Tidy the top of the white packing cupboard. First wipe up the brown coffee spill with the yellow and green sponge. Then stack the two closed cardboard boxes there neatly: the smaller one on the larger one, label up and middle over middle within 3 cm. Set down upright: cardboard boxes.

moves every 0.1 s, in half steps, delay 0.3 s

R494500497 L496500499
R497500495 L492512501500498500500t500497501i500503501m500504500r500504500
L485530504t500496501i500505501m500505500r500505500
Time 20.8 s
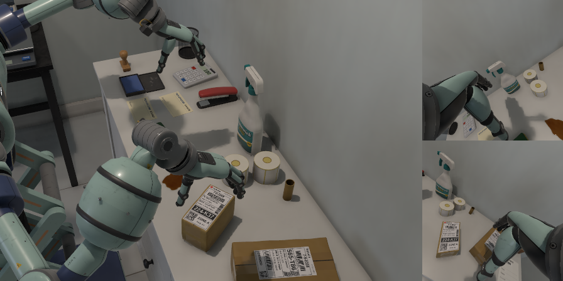C542 R501681405500600500593500536096t515488623i521606624m504606625r487607622e432681345 L483676514500600500407500463096t515512623i521394624m504394625r487393622e408648567

L477554509500494500500t500495501m500505500r500505500
L468574512500492500500t500496501i500503500m500504500r500504500
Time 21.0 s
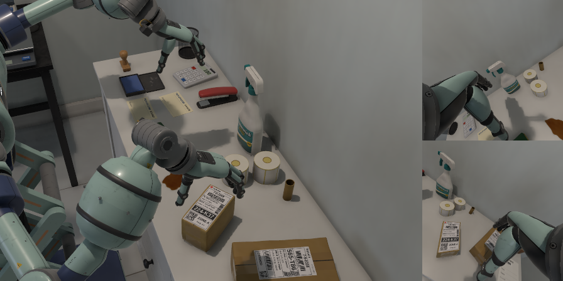C542 R501681405500600499593500536096t515488623i521606624m504606625r487607622e432681346 L483676514500600500407500463096t515512623i521394624m504394625r487393622e408648567

L462588515500492500500t500492502i500504501m500502500r500502500
L462594515500492500500t500499500i500501500e488556527
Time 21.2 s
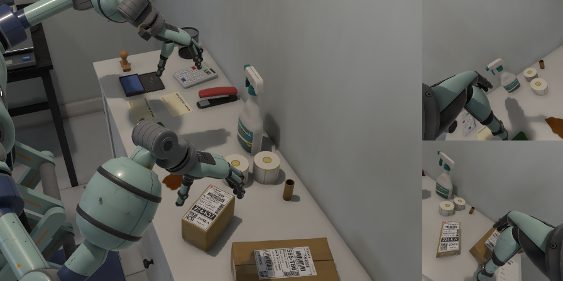C542 R501681405500600499593500536096t515488623i521606624m504606625r487607622e432681346 L482680514500600500407500462096t515509624i521399625m504398625r488397622e408650568

L462594515500490500500e487552524
L462594515500490500500e487554520
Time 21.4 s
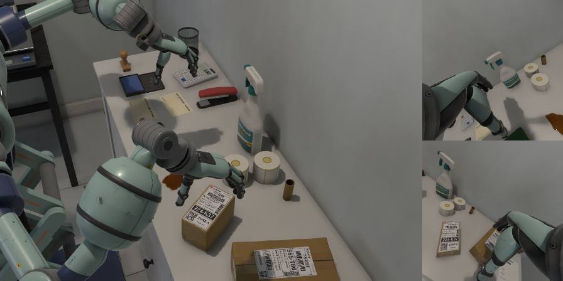C542 R501681405500600499593500536096t515488623i521606624m504606625r487607622e432681346 L479687516500600500409500460092t515507624i521400625m504399625r488399622e407654571

L462594515500490502500e489556519
L462594515500490502500
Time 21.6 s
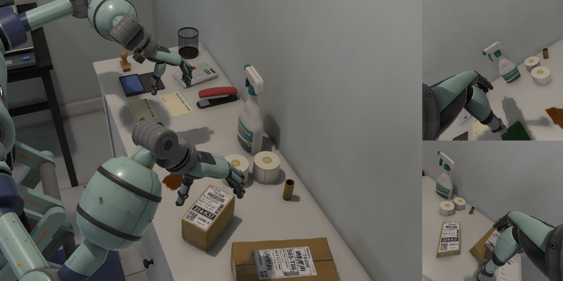C542 R501681405500600499593500536096t515488623i521606624m504606625r487607622e432681346 L476696517500600500410501457087t515503625i521402626m504400625r488400622e405659574

R496500497 L466592511500492500500
L473588508500494500500
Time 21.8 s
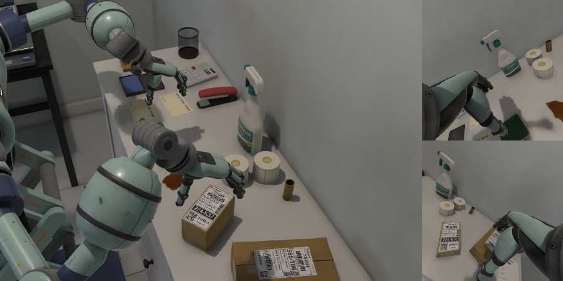C542 R501681405500600499593500536096t515488623i521606624m504606625r487607622e432681346 L472707519501600500411501454090t515505625i521401625m504400625r488400622e403664577

L481576505
L492558503e496532499
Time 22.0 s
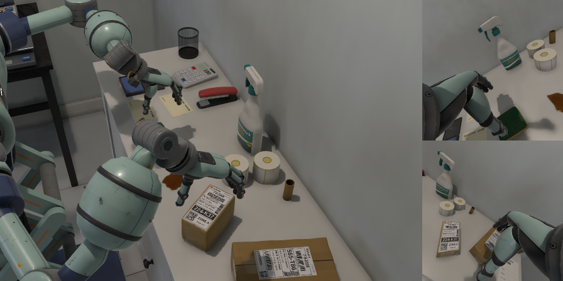C542 R501681405500600499593500536096t515488623i521606624m504606625r487607622e432681346 L467719521500600500413500450090t515506624i521401625m504400625r488400622e402669579

L496536499
L498514498
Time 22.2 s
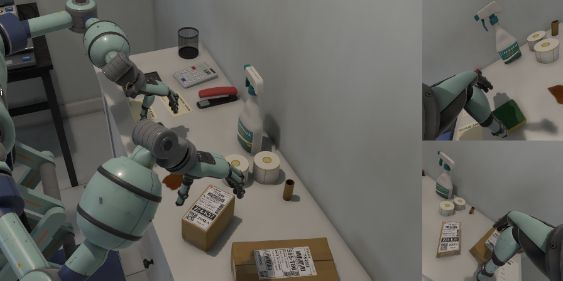C542 R501681405500600499593500536096t515488623i521606624m504606625r487607622e433681346 L465728522500600500414500448090t515506624i521401625m504400625r488400622e400675580

hold
hold
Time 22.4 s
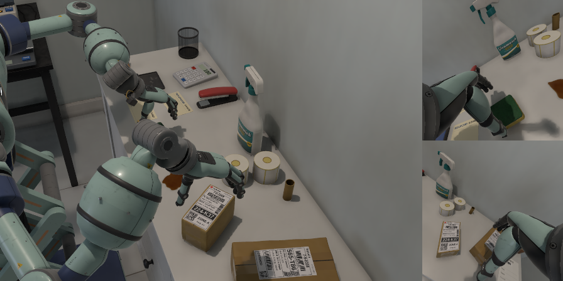C542 R501681405500600499593500536096t515488623i521606624m504606625r487607622e432681346 L464734522500600500414500448090t515506624i521401625m504400625r488400622e399679580

hold
hold
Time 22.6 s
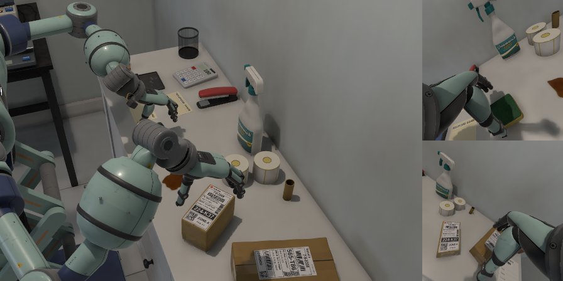C542 R501681405500600499593500536096t515488623i521606624m504606625r487607622e432681346 L464735522500600500414500448090t515506624i521401625m504400625r488400622e399679580

hold
L496496497
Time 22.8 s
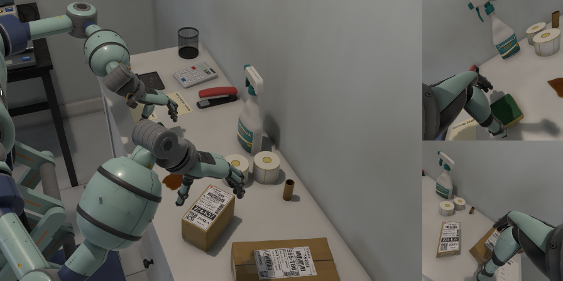C542 R501681405500600499593500536096t515488623i521606624m504606625r487607622e432681346 L464735522500600500414500448090t515506624i521401625m504400625r488400622e399679580

hold
hold
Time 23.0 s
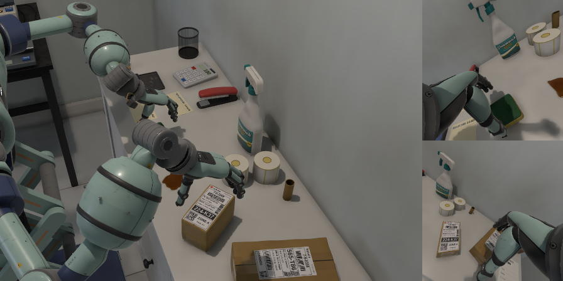C542 R501681405500600499593500536096t515488623i521606624m504606625r487607622e432681346 L464735522500600500414500448090t515506624i521401625m504400625r488400622e399679580

L496500499
L496514499
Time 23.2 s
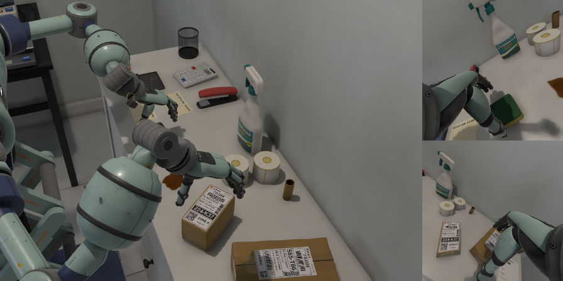C542 R501681405500600499593500536096t515488623i521606624m504606625r487607622e432681346 L464735522500600500414500448090t515506624i521401625m504400625r488400622e399679580

L496530499
L498540498
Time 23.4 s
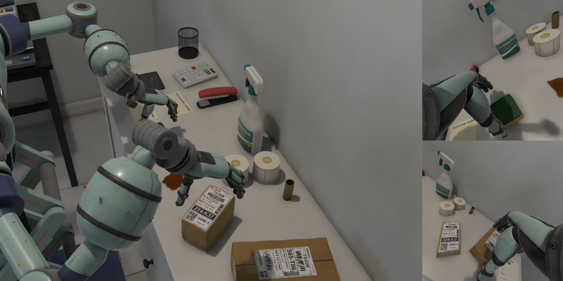C542 R501681405500600499593500536096t515488623i521606624m504606625r487607622e432681346 L464734522500600500414500448090t515506624i521401625m504400625r488400622e399679580

L498542498
L496540497
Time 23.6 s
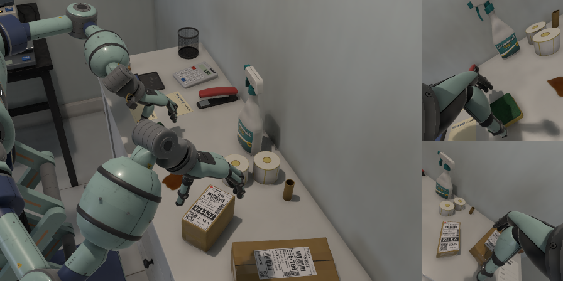C542 R501681405500600499593500536096t515488623i521606624m504606625r487607622e432681346 L464736522500600500414500448090t515506624i521401625m504400625r488400622e399680580

L496534497
L498520498
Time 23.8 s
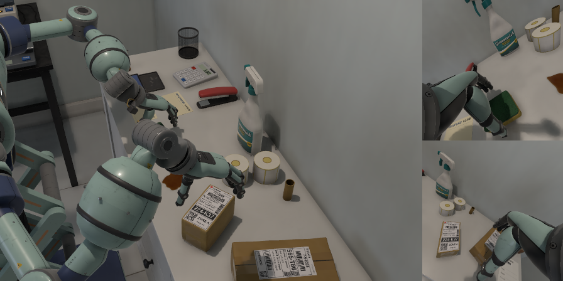C542 R501681405500600499593500536096t515488623i521606624m504606625r487607622e432681346 L464741522500600500414500448090t515506624i521401625m504400625r488400622e399682580

hold
hold
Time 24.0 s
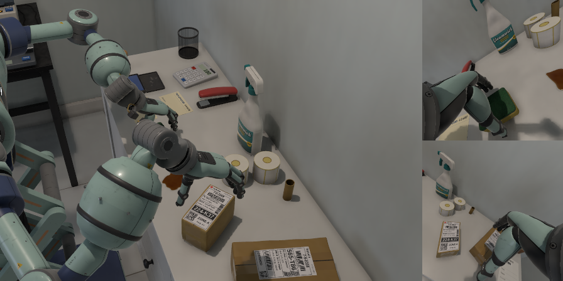C542 R501681405500600499593500536096t515488623i521606624m504606625r487607622e432681346 L464745522500600500414500448090t515506624i521401625m504400625r488400622e399685579

hold
Lt500496500i500504500m500504500r500504500
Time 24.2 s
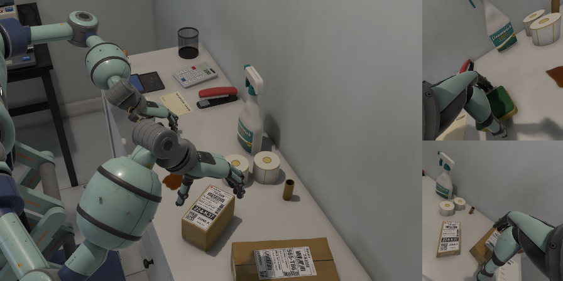C542 R501681405500600499593500536096t515488623i521606624m504606625r487607622e432681346 L464747522500600500414500448090t515506624i521401625m504400625r488400622e399686579

Lt500493500i500507500m500507500r500507500
Lt500490500i500510500m500510500r500510500
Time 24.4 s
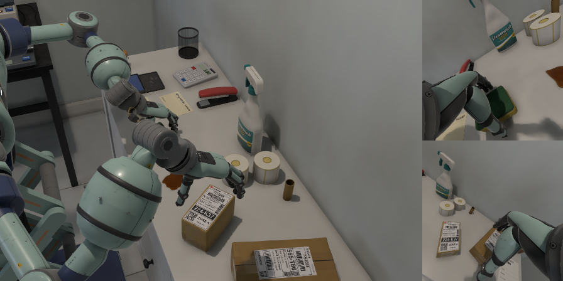C542 R501681405500600499593500536096t515488623i521606624m504606625r487607622e432681346 L464747522500600500414500448090t515506624i521401625m504400625r488400622e399687579

Lt500490500i500510500m500511500r500510500
Lt500489500i500511500m500511500r500511500
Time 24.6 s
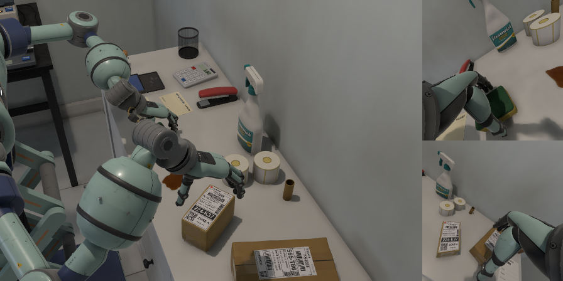C542 R501681405500600499593500536096t515488623i521606624m504606625r487607622e432681346 L464747522500600500414500448086t515504625i521403625m504402625r488402622e399687579

Lt500489500i500511500m500511500r500511500
Lt500489500i500511500m500511500r500511500
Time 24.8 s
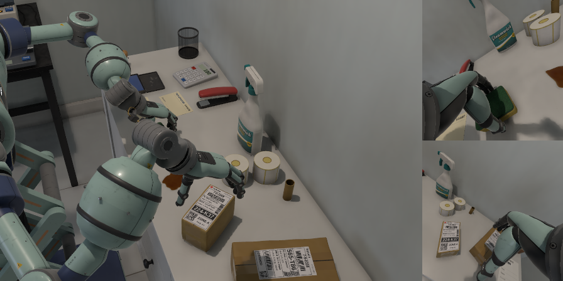C542 R501681405500600499593500536096t515488623i521606624m504606625r487607622e432681346 L464747522500600500414500448073t515497625i521410625m504409625r488408622e399687579

Lt500490500i500505500m500507500r500505500
Lt500491500i500505500m500505500r500505500
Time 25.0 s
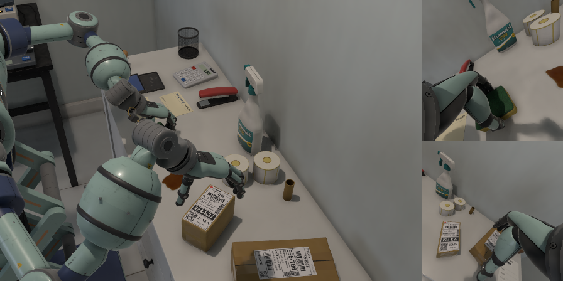C542 R501681405500600499593500536096t515488623i521606624m504606625r487607622e432681346 L464747522500600500414500448061t515492625i521416625m504415625r488415622e399687579

Lt500501500i500502500m500501500r500506500
Lt500496499i500505499m500503499r500507500
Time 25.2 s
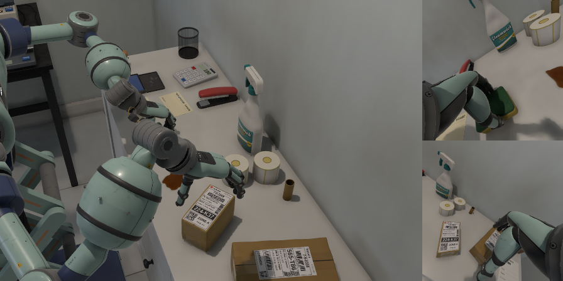C542 R501681405500600499593500536096t515488623i521606624m504606625r487607622e432681346 L464747522500600500414500448052t516488625i521421626m504421625r488421622e399687579

Lt500491499i500508499m500504499
Lt500486499i500508499m500505499
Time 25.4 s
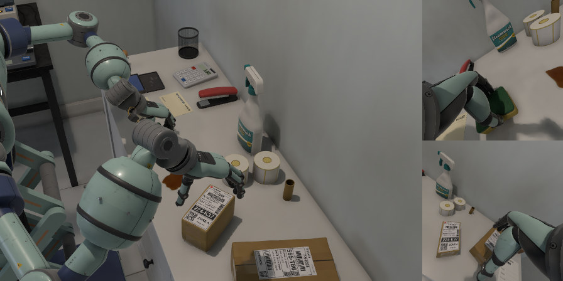C542 R501681405500600499593500536096t515488623i521606624m504606625r487607622e432681346 L464747522500600500414500448050t516487625i521422626m504422626r488422622e399686579

Li500507499r500503500
L496488497t500488498i500507499m500504499r500504500e506488497
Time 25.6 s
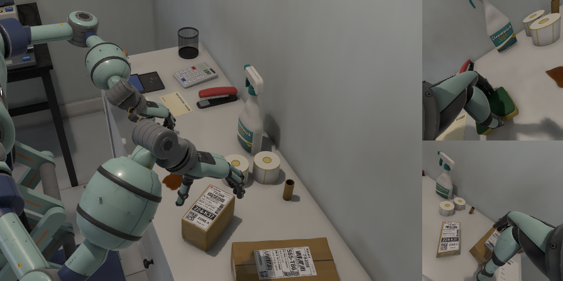C542 R501681405500600499593500536096t515488623i521606624m504606625r487607622e432681346 L464747522500600500414500448051t516489625i521423625m504423625r487426622e399686579

L496468497t500489498i500507499m500505499r500505500e506480499
L503458490t500489498i500507499r500505499
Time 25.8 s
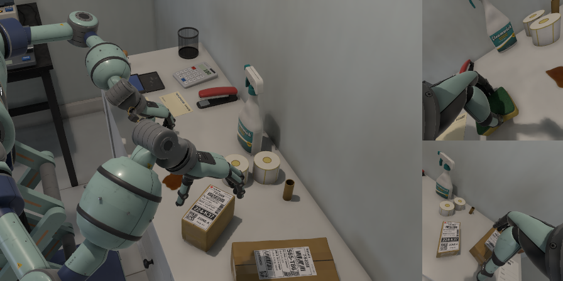C542 R501681405500600499593500536096t515488623i521606624m504606625r487607622e432681346 L464747522500600500414500448045t516485625i521426625m504425625r487427622e399686579

L513462478i500507499m500505500r500505499
L528476457t499490499
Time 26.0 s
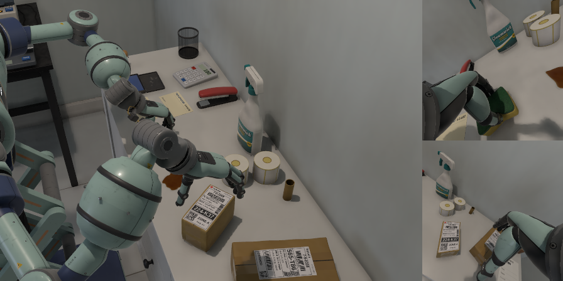C542 R501681405500600499593500536096t515488623i521606624m504606625r487607622e432681346 L464745522500600500414500448041t516483624i521427625m504426625r487428622e399685579

L543488435t499490499i500506499r500504500
L554496419t499491499r500504500e560504419
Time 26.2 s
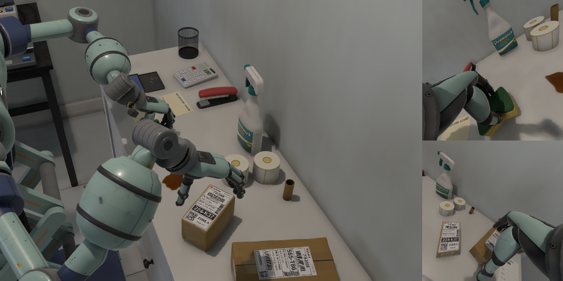C542 R501681405500600499593500536096t515488623i521606624m504606625r487607622e432681346 L465741521500600500414500448038t516481624i521428625m504428625r487430622e400683579

L557498411t499493499i500504500e559506409
L559496413t499495499r500504499e553504406
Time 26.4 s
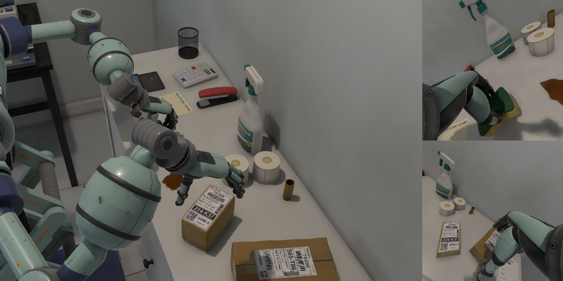C542 R501681405500600499593500536096t515488623i521606624m504606625r487607622e432681346 L468739516500600500414500448037t516481624i521430625m504429625r487431622e403682575

L557498413t499496500i500503500e548506402
L553498421t499496500e537506408
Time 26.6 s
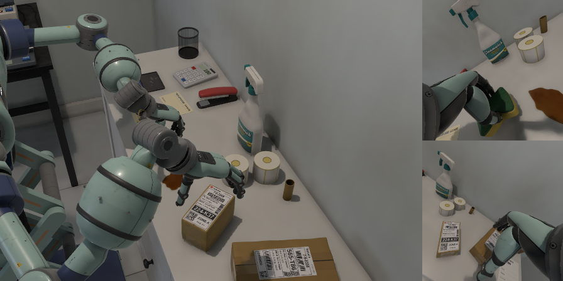C542 R501681405500600499593500536096t515488623i521606624m504606625r487607622e432681346 L475739507499600500414500448036t516481624i521430625m504430625r487432622e409683567

L546502430t499496500i500503500e528506417
L531508450
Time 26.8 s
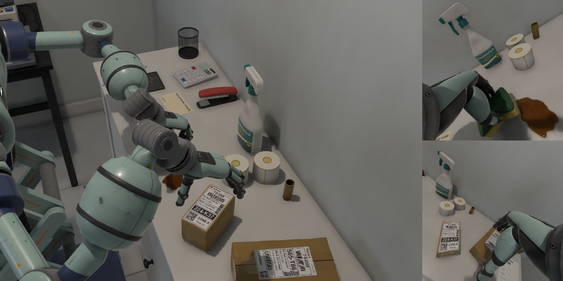C542 R501681405500600499593500536096t515488623i521606624m504606625r487607622e432681346 L481739498499600500414500448038t516482624i521430626m504430625r487433622e415683558

L514516474t499495499i500502499m500501500
L503516490i500502499
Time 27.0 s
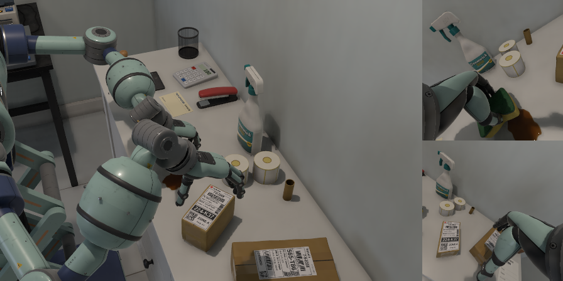C542 R501681405500600499593500536096t515488623i521606624m504606625r487607622e432681346 L487739490499600500414500448040t516485625i521429626m504430625r487433622e419683548

hold
hold
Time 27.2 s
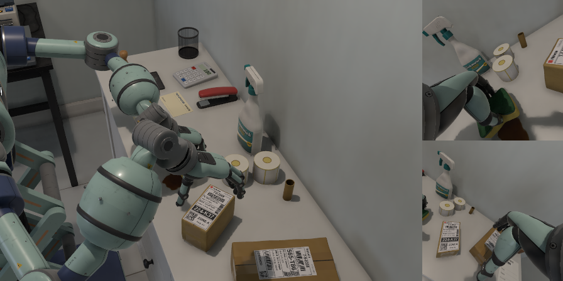C542 R501681405500600499593500536096t515488623i521606624m504606625r487607622e432681346 L490740485499600501414500448041t516485625i521429626m504430625r487433622e421683541

Lt500491500i500504500m500502500
Lt500490499i500505499
